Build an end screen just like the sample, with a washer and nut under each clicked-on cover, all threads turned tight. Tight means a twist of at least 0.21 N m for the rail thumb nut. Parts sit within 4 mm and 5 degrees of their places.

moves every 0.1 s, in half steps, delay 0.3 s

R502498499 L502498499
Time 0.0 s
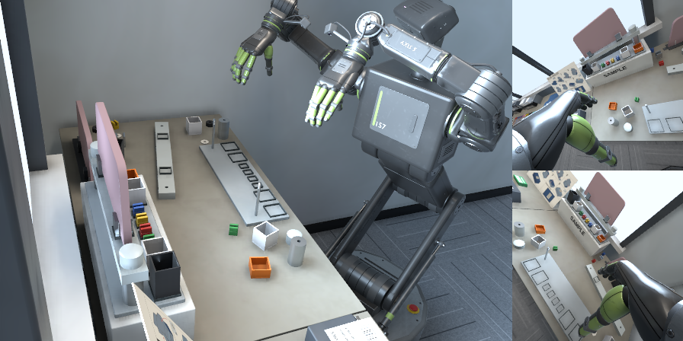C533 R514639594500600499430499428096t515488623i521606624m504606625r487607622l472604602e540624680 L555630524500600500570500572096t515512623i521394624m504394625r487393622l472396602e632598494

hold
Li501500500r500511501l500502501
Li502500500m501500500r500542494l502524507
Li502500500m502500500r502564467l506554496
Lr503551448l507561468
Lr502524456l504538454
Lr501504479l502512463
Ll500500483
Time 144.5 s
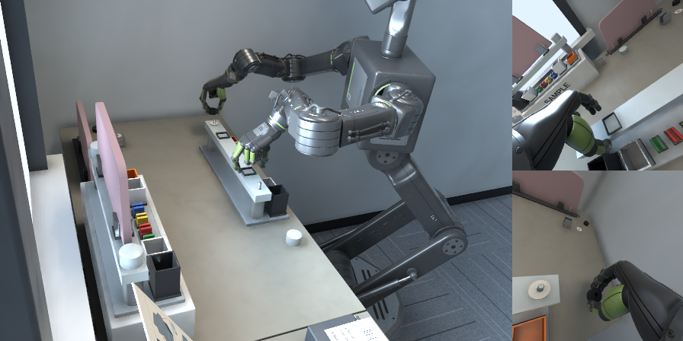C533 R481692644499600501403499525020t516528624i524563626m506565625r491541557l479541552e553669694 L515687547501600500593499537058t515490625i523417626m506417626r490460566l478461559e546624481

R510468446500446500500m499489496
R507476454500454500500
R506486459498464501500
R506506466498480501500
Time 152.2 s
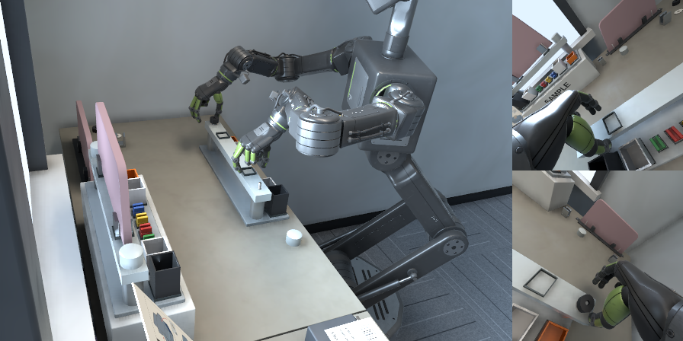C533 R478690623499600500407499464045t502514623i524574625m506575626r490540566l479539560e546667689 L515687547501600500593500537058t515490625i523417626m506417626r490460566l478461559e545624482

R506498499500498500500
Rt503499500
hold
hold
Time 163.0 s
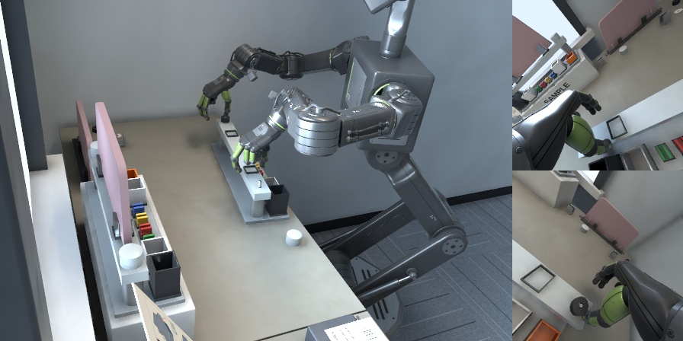C533 R487691628500600500408500461056t527503624i524574625m506575626r490540566l479539560e553666696 L515687547501600500593499537058t515490625i523417626m506417626r490460566l478461559e546624481

Rt485513501
Rt489509500
R503498501
hold
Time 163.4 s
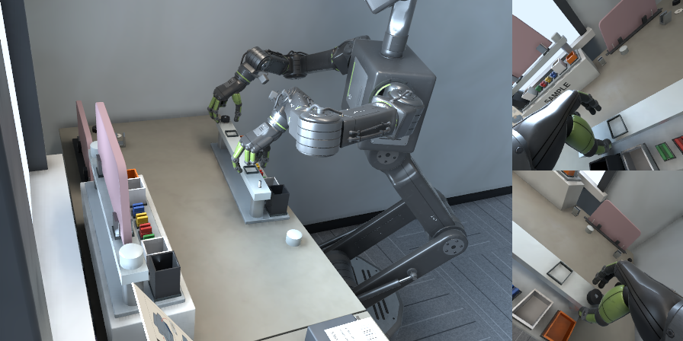C533 R492691625499600500408499462045t520515625i524574625m506575626r490540566l479539560e554667697 L515687547501600500593499537058t515490625i523417626m506417626r490460566l478461559e546624481

hold
R505496501t500505500i500495500m500494500
R507496503
Rt500505500i500495500m500494500
Rt500505500i500495500m500494500
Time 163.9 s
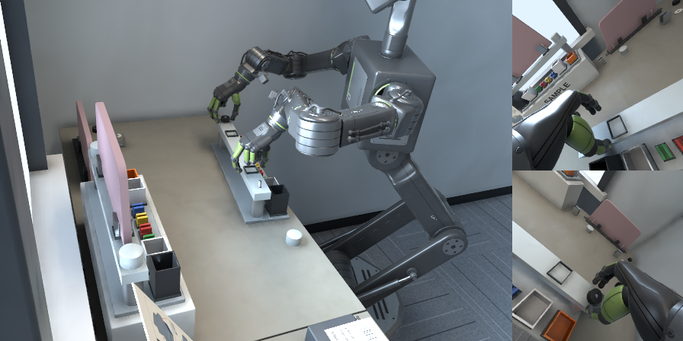C533 R493691625500600500408499462040t515519625i524574625m506574626r490540566l479539560e554667697 L515687547501600500593499537058t515490625i523417626m506417626r490460566l478461559e546624481

R503498501t500505500i500495500m500494500
Rt500505500i500495500m500497500
Rt499506500i500495500m500499499
R503498501500506500500t500508498i499496499m500494498
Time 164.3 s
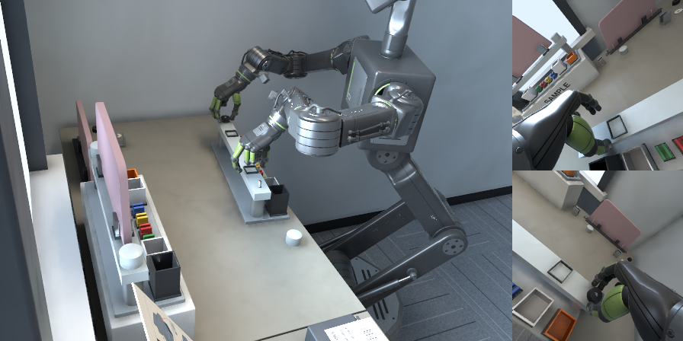C533 R493691626500600500408499462027t515525625i524567625m506567626r490540566l479539560e554666697 L515687547501600500593499537058t515490625i523417626m506417626r490460566l478461559e546624481

R502500499500536500500t502523492i498489496m499486494r500500498l500501498
R502500499500568500500t503530488i497486495m499482493r500500497l501500497
R501498497500584500500m499483493l501500497
R501498497500582500500t504532486i497485494m499482492r500500497l501500497
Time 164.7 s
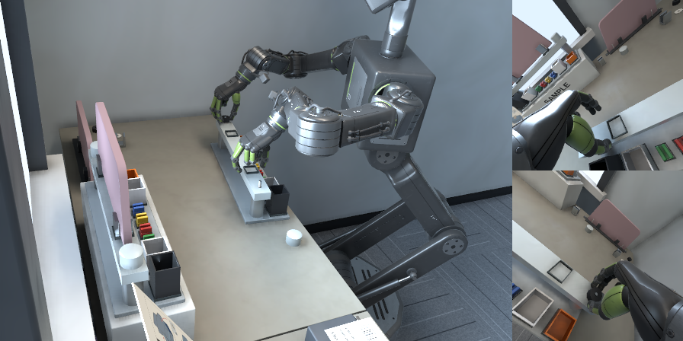C533 R493690626500600500406500467022t515528625i524565626m507566626r490540566l479539560e554668696 L515687547501600500593499537058t515490625i523417626m506417626r490460566l478461559e546624481

R501498497501552502500t504535484i497483494m499480491r500500497
Rt505539481i497481493m500479490r500500497l500500498
R502496499502502499500r500500497l500500498
Rt505538481l500500498
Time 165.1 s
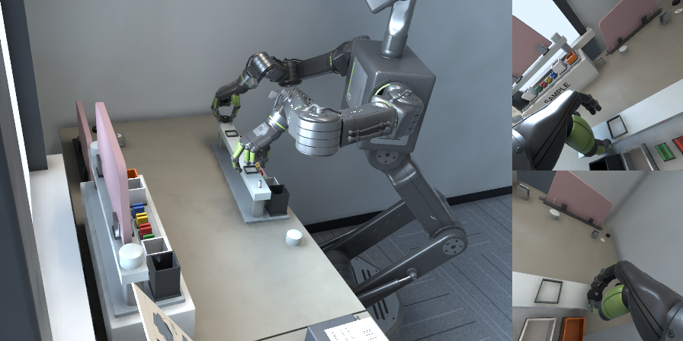C533 R493691626499600499403500523020t515530624i524564625m505565626r490540562l479539556e547673685 L515687547501600500593499537058t515490625i523417626m506417626r490460566l478461559e546624481

Ri497480492r500501497l500501498
R501498497500504500500
R501498497500520500500
R500496496498538501500i495482493r499501499l500501499e472484477
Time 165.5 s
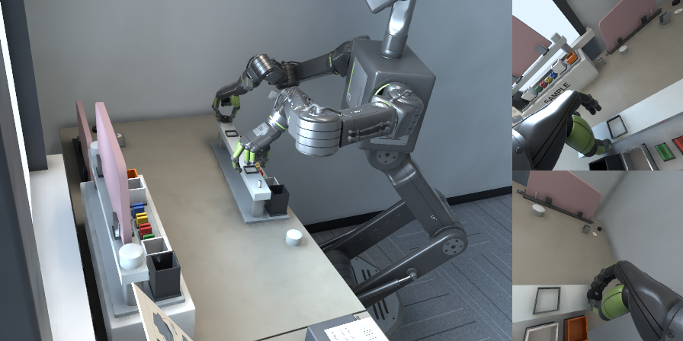C533 R493691626500600500403500526019t515530624i524564625m506565626r491540559l479539553e546673684 L515687547501600500593499537058t515490625i523417626m506417626r490460566l478461559e546624481

R501496495500548500500e450428497
R501498495500554500500e436376506
R501498497499562498500t509538481m499477489r500501499l500501499e437360491
R500496500499564498500e449382472
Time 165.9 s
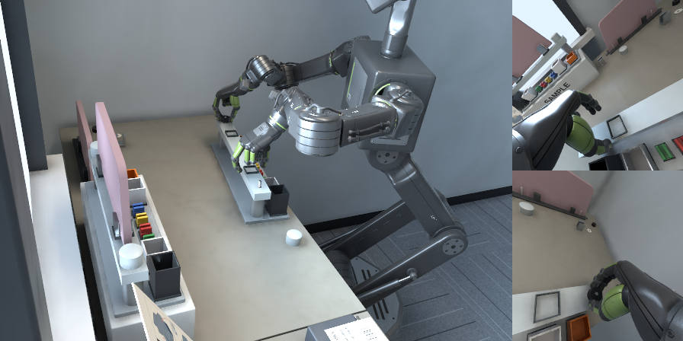C533 R493691625499600500410499544019t513530624i524563625m506566626r490541557l479541552e541667681 L515687547501600500593499537058t515490625i523417626m506417626r490460566l478461559e546624481

R500496500500542500500e472432480
hold
hold
hold
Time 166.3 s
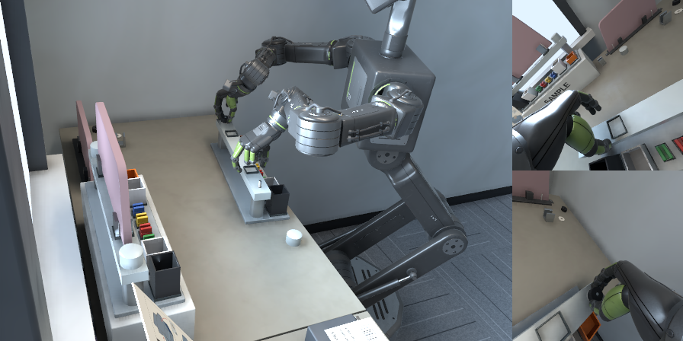C533 R493691625499600501436499577020t513530624i523563625m508566626r490542556l478542551e530644678 L515687547501600500593499537058t515490625i523417626m506417626r490460566l478461559e546624481

R501498497499536498500e482458474
R501498497500572500500e469428448
R501498497500588500500e469430439
R499496498500582500500e480452447 Le500500500
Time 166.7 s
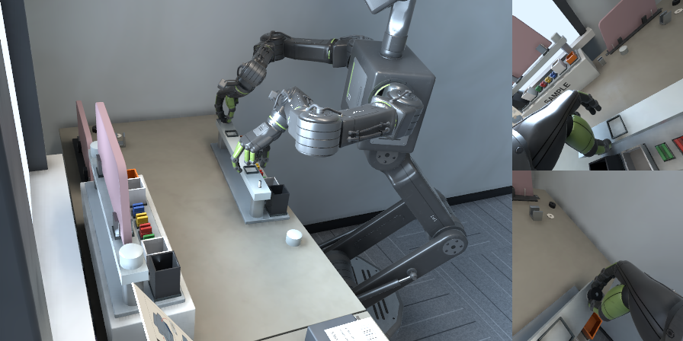C533 R493691626499600500438499579020t515529624i523563625m508566626r490542556l478542551e530643678 L515687547501600500593499537058t515490625i523417626m506417626r490460566l478461559e546624481

R499496498500552500500
R501496497498520501500
R501496497498504501500
hold
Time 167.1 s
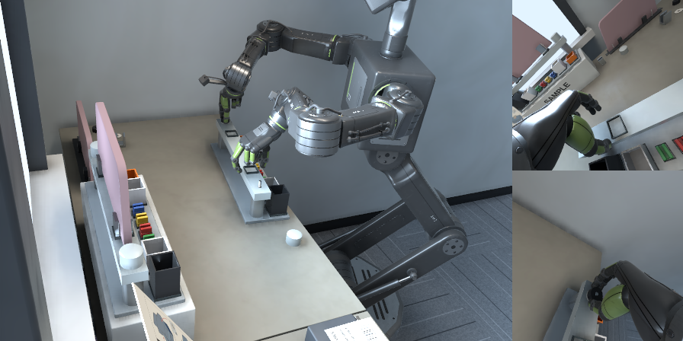C533 R493691626500600501495499600020t515530624i523564625m508566626r490542556l478542551e525630666 L515687547501600500593499537058t515490625i523417626m506417626r490460566l478461559e546623481

Rt505530488i498485495m497482493r500501500
Rt502511497i499495499m499494498e499486494
Rt500499500i500501500m501501500r500499500
Rt500497500i500503500m501503500r500499500
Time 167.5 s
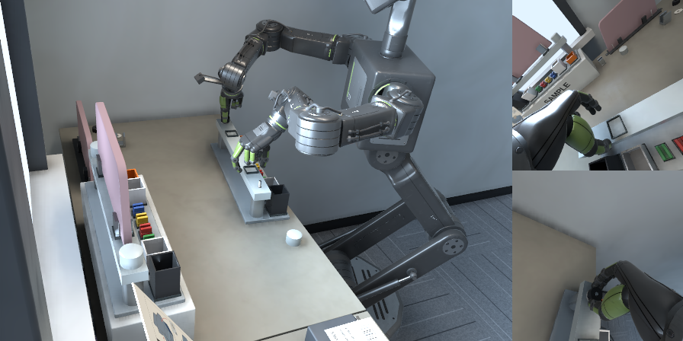C533 R493691626500600501499499600020t515530624i523564625m508566626r490542556l478542551e525630666 L515687547501600500593499537058t515490625i523417626m506417626r490460566l478461559e546623481

Rt500495500i500504500m501504500
Rt500491500i500507500m500506499r500499504l500498504
Rt500494500i500507499m499505498l500499503
Ri500502500m499501499r500499507l501498506
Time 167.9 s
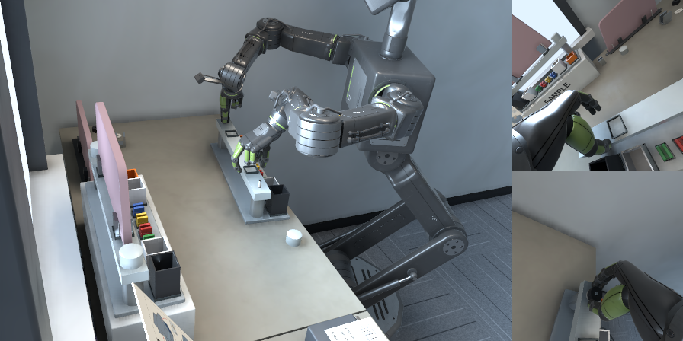C533 R493691625500600501499499600025t515528624i523567626m508569626r490542556l478542551e524628666 L515687547501600500593499537058t515490625i523417626m506417626r490460566l478461559e546624481

hold
Rr500500504l500500503e500492500
R501496502500494500500t500501500r500500502l500500502e500476496
R503496501500458500500r500500502l500500502e506462510
